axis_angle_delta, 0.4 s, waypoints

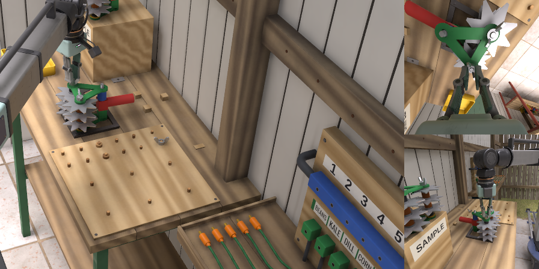R 672 -500 108, 0 0 -100, -44 90 0, 12. Base. Camera -866 -1 1184, 67 -41 -62, -46 -88 10

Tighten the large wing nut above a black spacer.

position: 0.0 0.0 0.0; rotation: 0.00 0.00 -1.00 52.3; gripper: 5.1
base: 0.0 0.0 0.0
